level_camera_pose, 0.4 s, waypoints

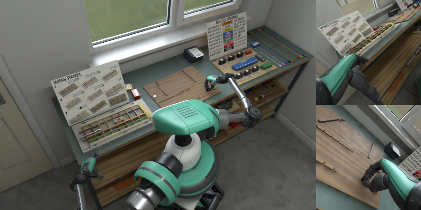R 406 1210 1244, -4 100 4, -55 -6 83, 7, tips 16 35 124, 24 57 125, 7 56 126, -10 40 60, -21 40 54. L -278 1233 627, 23 93 27, 10 26 -96, 96, tips 15 12 123, 21 -106 124, 4 -106 125, -13 -107 122, -28 -104 102. Base. Camera 2106, 3 75 66, 100 -4 0
R601803561496600504445494583007t500500500i500500500m500500500r500500500l500500500 L430808407523593527510526404096t500500500i500500500m500500500r500500500l500500500 B500500500

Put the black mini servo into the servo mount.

R601795561496600504445494583000t501515495i499493498m499493497r500501498l500500498
